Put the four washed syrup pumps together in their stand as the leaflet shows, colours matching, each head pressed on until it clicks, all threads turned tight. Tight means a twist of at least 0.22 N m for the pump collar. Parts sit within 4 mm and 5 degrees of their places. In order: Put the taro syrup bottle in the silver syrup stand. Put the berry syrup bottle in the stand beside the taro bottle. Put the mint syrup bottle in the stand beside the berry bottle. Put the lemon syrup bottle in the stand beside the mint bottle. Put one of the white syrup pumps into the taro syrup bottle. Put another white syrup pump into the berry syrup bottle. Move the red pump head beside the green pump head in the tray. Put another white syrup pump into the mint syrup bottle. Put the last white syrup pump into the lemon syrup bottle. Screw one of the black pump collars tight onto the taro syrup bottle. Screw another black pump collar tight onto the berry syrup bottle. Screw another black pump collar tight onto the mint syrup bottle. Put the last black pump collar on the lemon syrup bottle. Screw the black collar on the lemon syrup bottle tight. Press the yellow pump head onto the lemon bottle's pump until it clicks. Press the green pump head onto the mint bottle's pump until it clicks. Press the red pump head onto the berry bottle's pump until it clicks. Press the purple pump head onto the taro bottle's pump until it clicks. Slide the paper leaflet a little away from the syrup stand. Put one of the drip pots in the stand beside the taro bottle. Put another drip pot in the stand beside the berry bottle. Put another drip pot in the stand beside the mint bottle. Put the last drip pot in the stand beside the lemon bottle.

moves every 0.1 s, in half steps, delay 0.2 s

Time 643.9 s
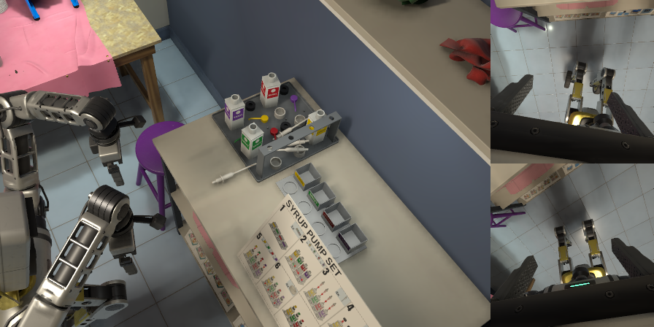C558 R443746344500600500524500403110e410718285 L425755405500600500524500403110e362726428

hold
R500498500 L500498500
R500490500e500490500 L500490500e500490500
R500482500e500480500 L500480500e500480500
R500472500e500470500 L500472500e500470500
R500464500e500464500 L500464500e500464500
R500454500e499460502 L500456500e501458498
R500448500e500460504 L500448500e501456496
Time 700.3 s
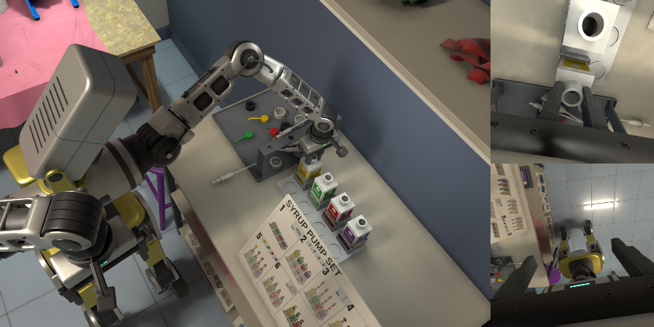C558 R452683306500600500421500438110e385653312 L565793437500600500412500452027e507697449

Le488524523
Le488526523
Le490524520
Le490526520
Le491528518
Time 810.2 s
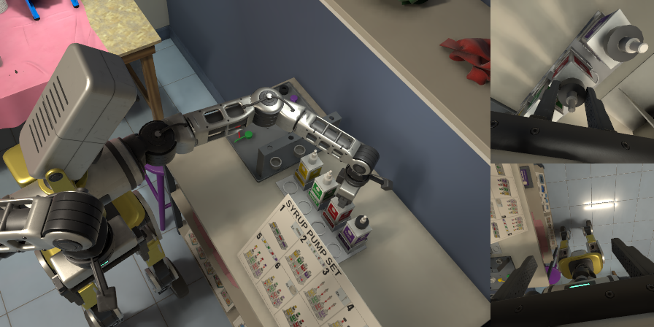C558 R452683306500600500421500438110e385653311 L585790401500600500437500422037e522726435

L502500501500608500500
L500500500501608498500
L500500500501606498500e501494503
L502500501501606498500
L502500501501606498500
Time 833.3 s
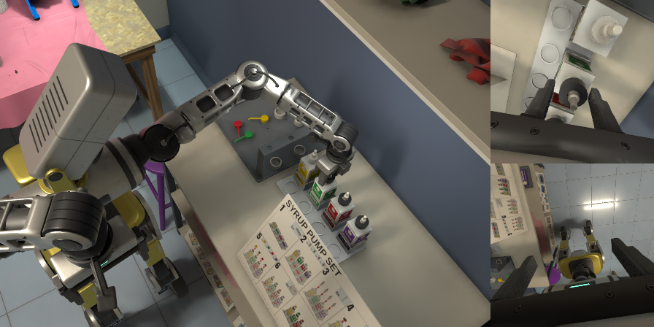C558 R452683306500600500421500438110e385653311 L574789419500600500578500563037e512717450

L500500500500510500500
L500500500500534500500
L500502500500562500500
L500502500500586500500e498506504
L500502500500600500500
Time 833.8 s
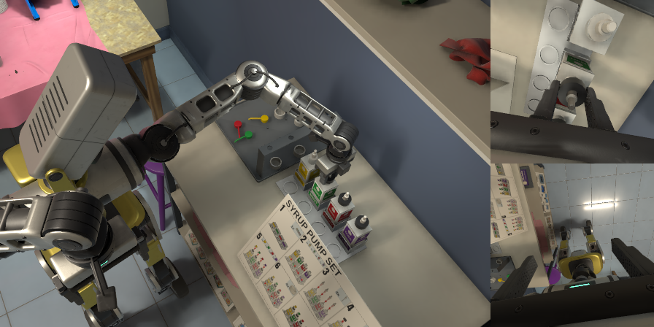C558 R452683306500600500421500438110e385653311 L575789419500600500584500554037e512717450

L500502500500606500500
L500502500500606500500
L500502500500606500500
L500502500500608500500
L500502500500608500500
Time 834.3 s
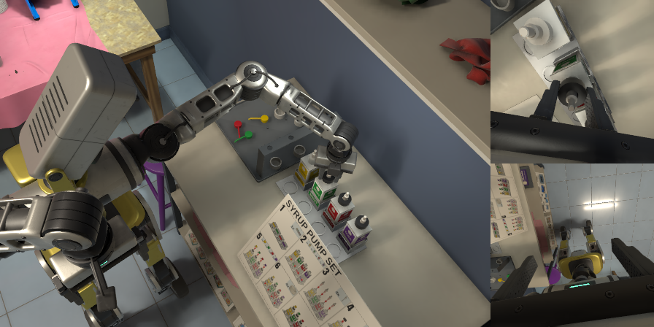C558 R452682306500600500421500438110e385653311 L575789419500600500595500469037e512718450

L500502500500606500500
L500502500500606500500
L500502500500608500500
L501502498500608500500
L501502498502606501500
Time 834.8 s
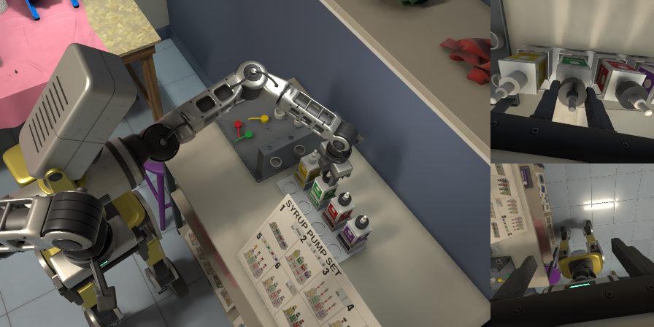C558 R452683306500600500421500438110e385653311 L574790419501600500527500404037e512718451

L501502498501606503500
L500502500499608502500
L498502499500608500500
L498502499500606500500
L500502500500606500500
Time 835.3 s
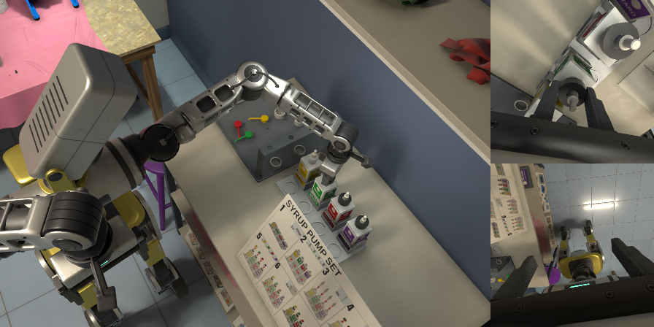C558 R452683306500600500421500438110e385653311 L575790419500600500435500424037e512718450

L500502500499608502500e502506501
L500502500501608503500
L498502499502606501500
L498502499500606500500
L498502499500608500500
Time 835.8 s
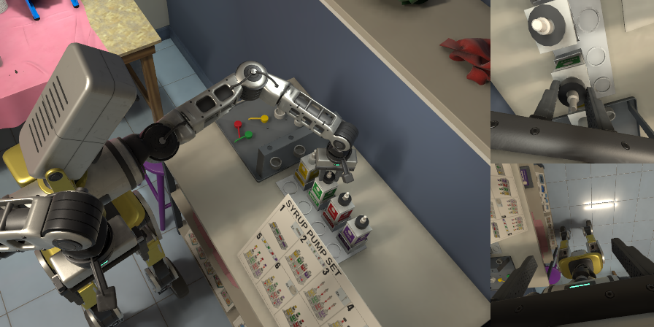C558 R452682306500600500421500438110e385653311 L575790419500600500401500513037e512718450

L500502500500608500500
L500502500502606501500
L500502500502606501500
L500502500500600500500
L500502500499584502500
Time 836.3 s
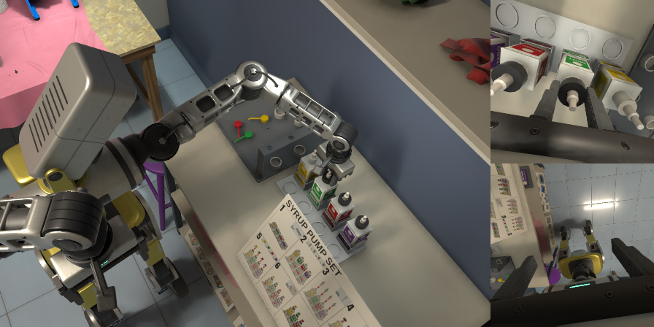C558 R452683306500600500421500438110e385653311 L575790419501600500455500590037e512718450

L500502500500562500500
L500502500500532500500
hold
hold
L500502500500500500516
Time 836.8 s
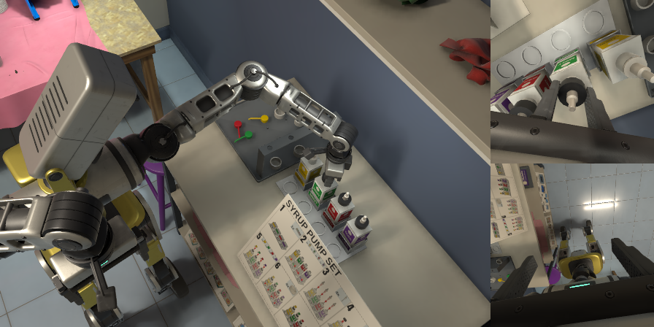C558 R452682306500600500421500438110e385653311 L575790419500600500519500598037e512718450

hold
L500500500
hold
L500498500500498500500
L500500500500478500500
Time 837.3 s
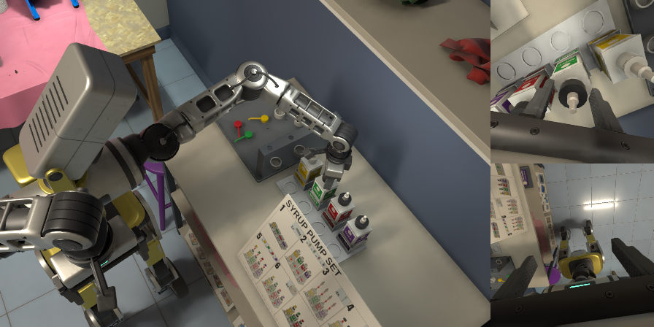C558 R452683306500600500421500438110e385653311 L574790419500600500520500598053e512718450

L500500500500454500500
L500500500500428500500
L500500500500408500500
L500500500500400500500e501508503
L502500501500398500500
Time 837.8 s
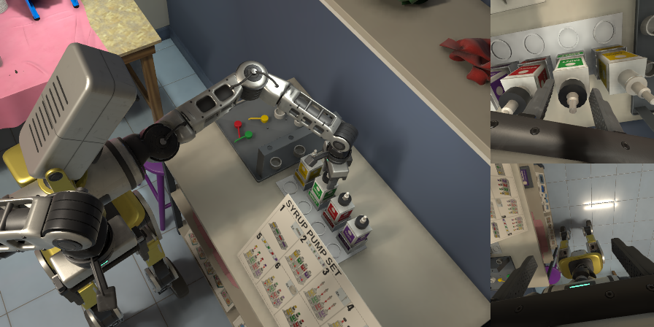C558 R452682306500600500421500438110e385653311 L574790419500600500480500598053e512718450

L501500498500396500500
L500500500500396500500
L500500500500398500500
L499500502500398500500
L500500500500398500500
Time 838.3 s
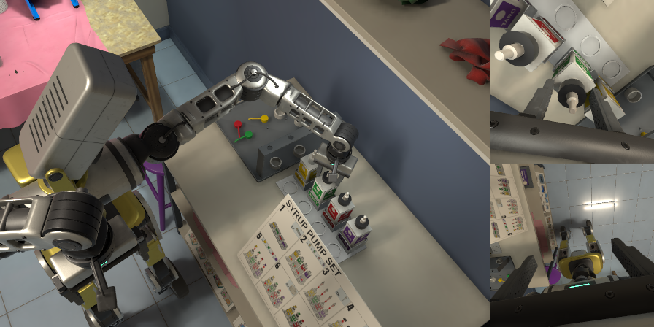C558 R452682306500600500421500438110e385653311 L575790419500600500409500541053e512719450

L500500500500396500500
L500500500500396500500
L500500500500398500500
L500500500498398499500
L500500500498396499500
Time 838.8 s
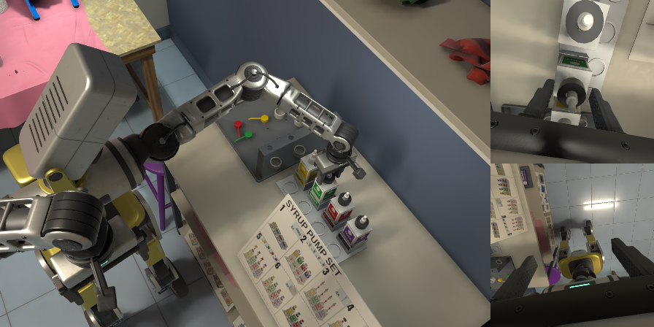C558 R452683306500600500421500438110e385653311 L575790419500600500414500450053e512718450

L500500500500396500500
L500500500500398500500
L500500500500398500500
L500500500500398500500
L500500500500410500500
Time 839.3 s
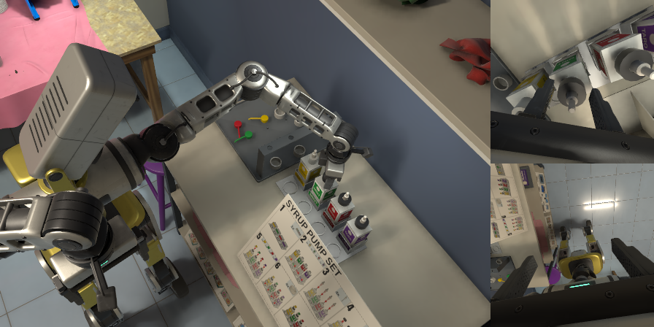C558 R452683306500600500421500438110e385653311 L574790419500600500490500400053e512718450

L500500500500428500500
L500500500500456500500
hold
hold
L500500500500500500460
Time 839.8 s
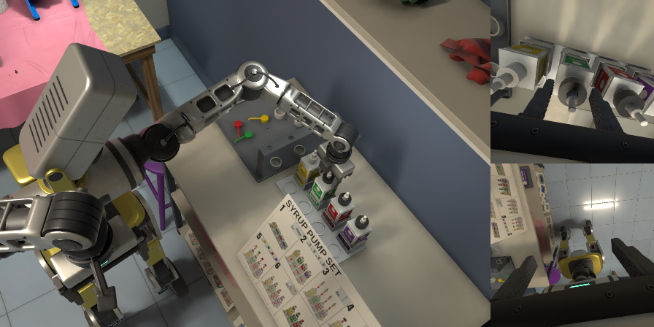C558 R452683306500600500421500438110e385653311 L574790419500600500551500414053e512718450

L500500500500500500460
L500500500500500500460
L500500500500502500490
L500500500500502500490
L500500500500522500490
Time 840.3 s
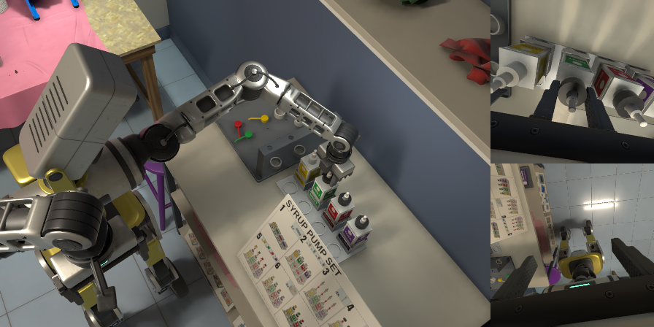C558 R452683306500600500421500438110e385653311 L574790419500600500552500414037e512718450

L500500500500548500500
L500500500500576500500
L500500500500598500500
L501500498500608500500e498506504
L501500498500610500500
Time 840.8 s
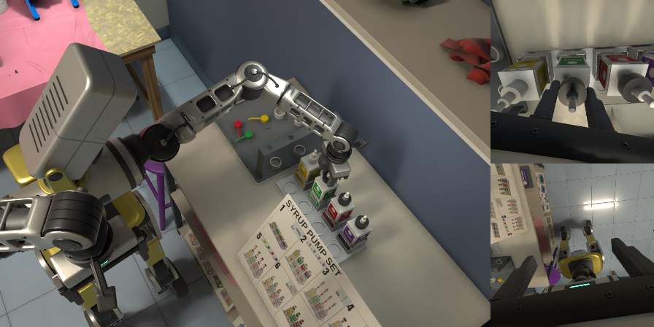C558 R452682306500600500421500438110e385653311 L574790419500600500512500401037e512718450

L501500498500610500500
L498502499500608500500
L498500499500608500500
L499500497500610500500
L501502498499610502500
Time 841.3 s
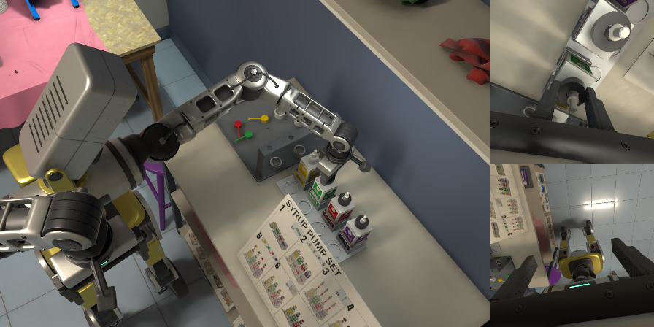C558 R452682306500600500421500438110e385653311 L574790419500600501423501437037e512718450

L501502498499610502500
L499502497499610502500
L498502499500608500500
L498502499500596500500
L498502499499578502500
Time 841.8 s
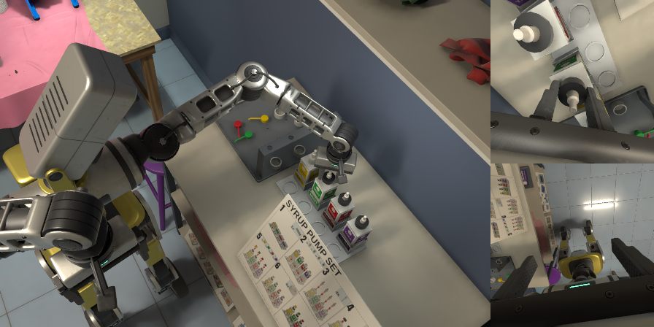C558 R452683306500600500421500438110e385653311 L575790419500600501405500532037e512718450

L498502499499546502500
L498502499499518502500
hold
hold
L500502500500514500500
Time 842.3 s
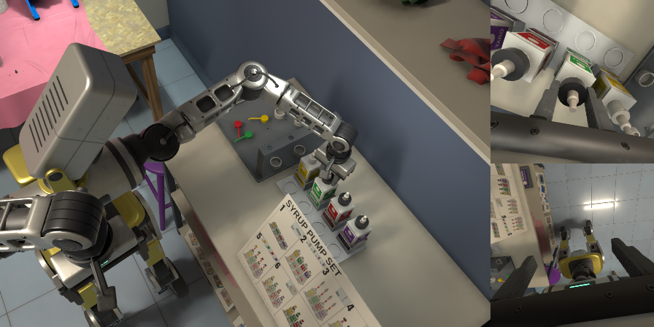C558 R452682306500600500421500438110e385653311 L575790419500600500430500572037e512718450

L500502500500530500500
L500502500499538502500
L500502500499536502500
L498502499500522500500
L498500499500508500500
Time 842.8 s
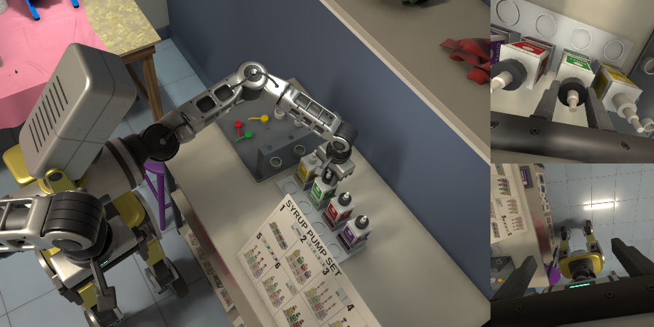C558 R452683306500600500421500438110e385653311 L575790419500600500447500585037e512718450

hold
hold
L500502500499514502500
L500502500499530502500
L498502499500538500500
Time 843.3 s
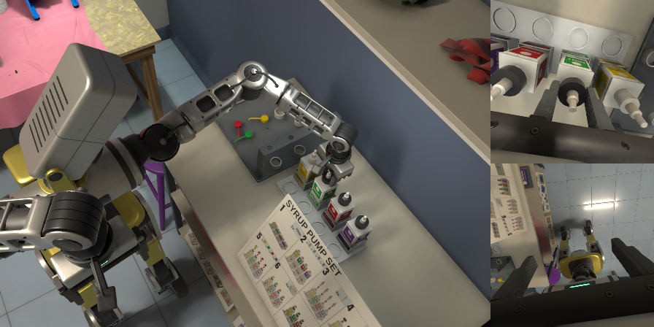C558 R452683306500600500421500438110e385653311 L575790419501600500454500589037e512718450

L498502499500538500500
L500502500500536500500
L500502500499536502500
L500502500499538502500
L500502500500538500500
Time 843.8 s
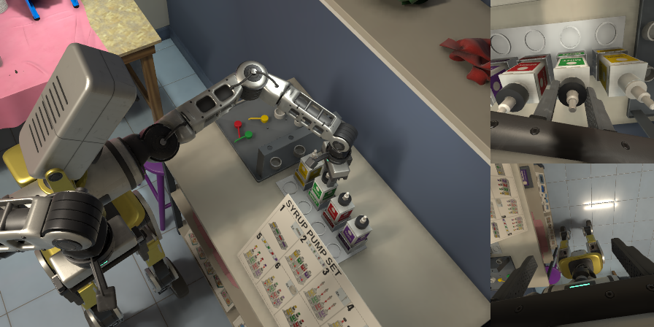C558 R452683306500600500421500438110e385653311 L575790419501600500485500599037e512718450

L498502499500536500500
L498502499500534500500
L500502500499522502500
L500502500499508502500
hold
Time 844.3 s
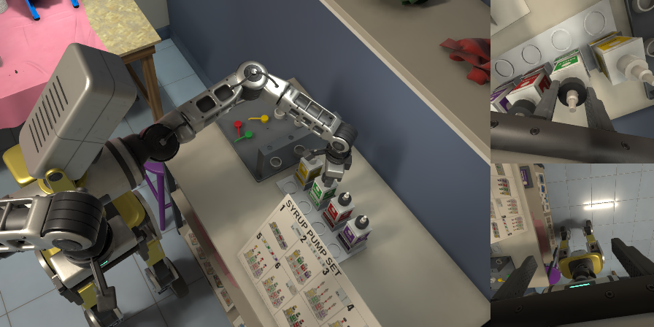C558 R452683306500600500421500438110e385653311 L574790419501600500518500598037e512718450

hold
L500502500500500500516
hold
hold
hold
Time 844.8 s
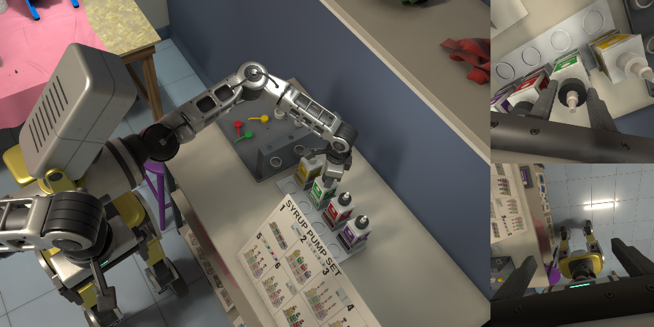C558 R452683306500600500421500438110e385653311 L574791419500600500519500598053e512718450

L500498500500484500500
L500498500500458500500e498504504
L500500500500430500500
L501500498498406499500
L500500500500392500500
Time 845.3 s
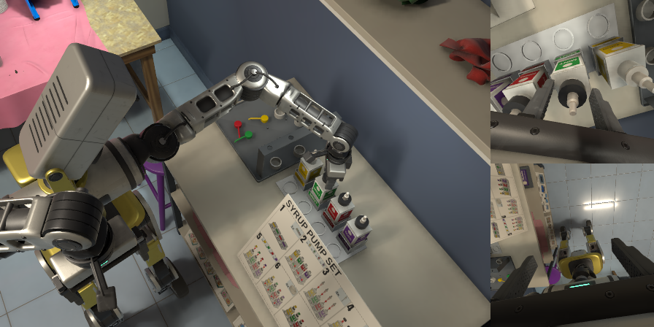C558 R452682306500600500421500438110e385653311 L574791419500600500499500600053e512718450

L500500500500386500500
L500500500500386500500
L500500500500388500500
L500500500500388500500
L500500500500386500500
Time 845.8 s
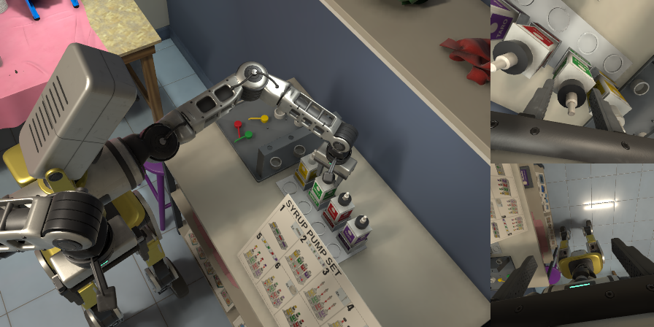C558 R452683306500600500421500438110e385653311 L575791419500600500415500553053e512718450

L500500500500386500500
L500500500500388500500
L500500500500388500500
L500500500501386498500e498504504
L500500500501386498500
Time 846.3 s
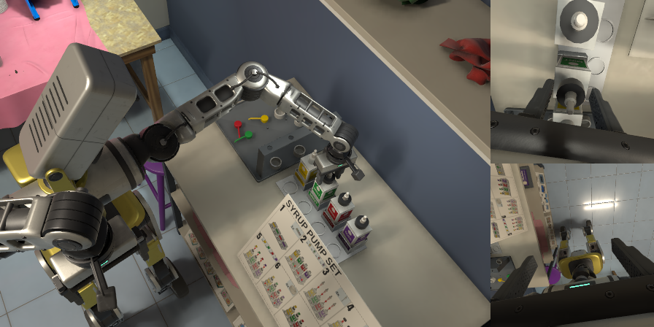C558 R452682306500600500421500438110e385653311 L574791419500600500411500454053e512718450

L500500500498388499500
L499500502498388499500
L500500500500386500500
L500500500500386500500
L500500500500386500500
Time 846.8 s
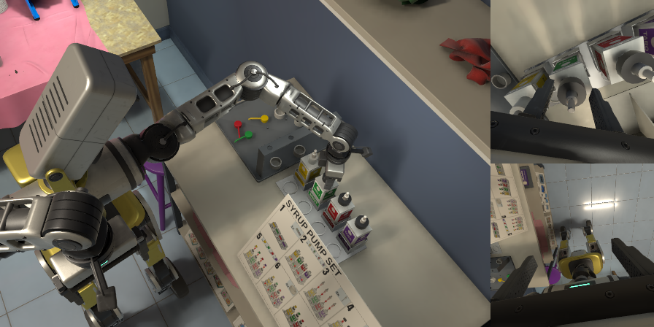C558 R452682306500600500421500438110e385653311 L574791419500600500495500400053e512718450

L500500500498388499500
L500500500498388499500
L500500500500386500500
L500500500500386500500
L500500500500388500500
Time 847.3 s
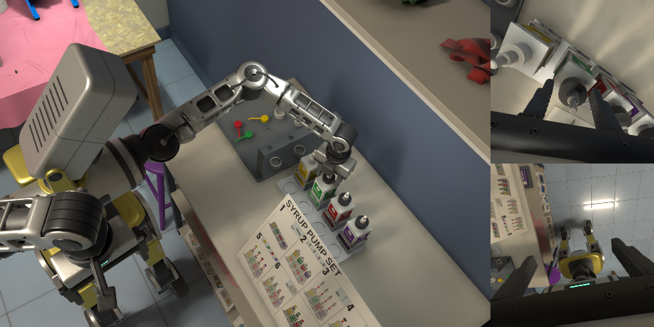C558 R452683306500600500421500438110e385653311 L574791419500600500584500445053e512718450

L500500500500388500500
L500500500500396500500
L500500500500414500500
L500500500500442500500e498506504
L500500500500474500500
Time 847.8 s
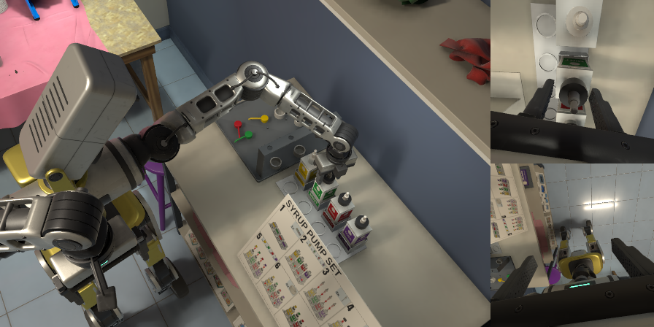C558 R452683306500600500421500438110e385653311 L574791419500600500592500540053e512718450

hold
hold
L500500500500500500460
L500500500500500500460
L500500500500500500463
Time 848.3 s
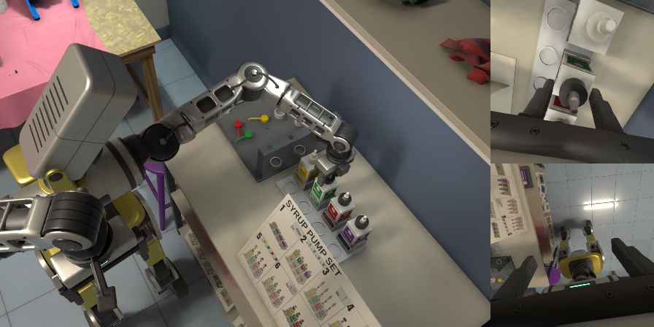C558 R452682306500600500421500438110e385653311 L575791419500600500583500556050e512718450

hold
L500500500500504500500
L500500500500518500500
L500500500500532500500
L500500500500540500500
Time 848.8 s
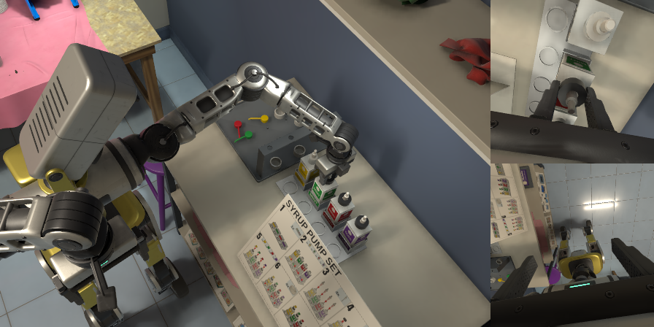C558 R452683306500600500421500438110e385653311 L575791419500600500584500554037e512718450

L500500500500542500500
L500500500500542500500
L500500500500540500500
L500500500500540500500
L500502500498540499500
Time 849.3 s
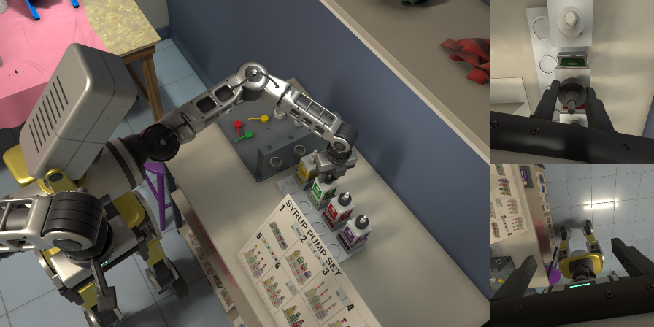C558 R452683306500600500421500438110e385653311 L575791419500600500598500521037e512718450

L500502500498542499500
L500502500500542500500
L501502498500540500500
L501502498500540500500
L500502500500542500500
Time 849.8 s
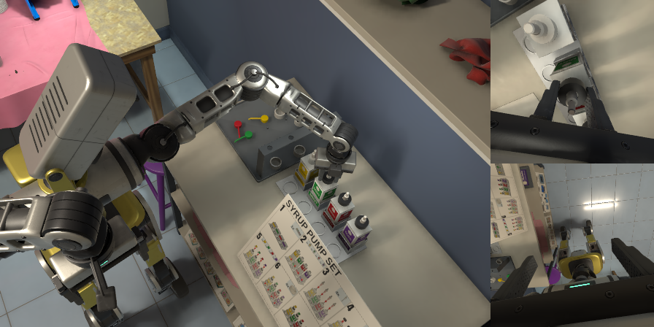C558 R452683306500600500421500438110e385653311 L575791419500600500598500483037e512718450

L500502500500542500500
L500502500500540500500
L500502500500540500500
L500502500500542500500
L500502500500542500500
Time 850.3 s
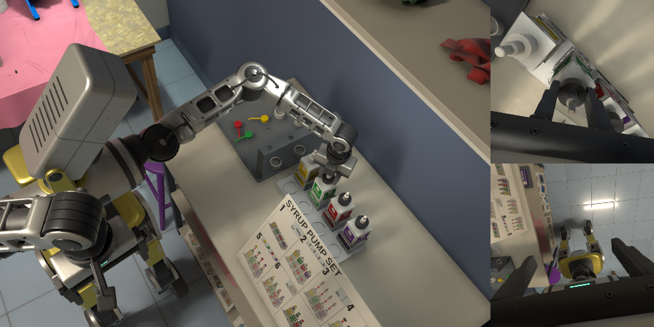C558 R452683306500600500421500438110e385653311 L575791419500600501585500448037e512718450

L500502500500540500500
L500502500500540500500
L500502500500540500500
L500502500500542500500
L500502500499542502500
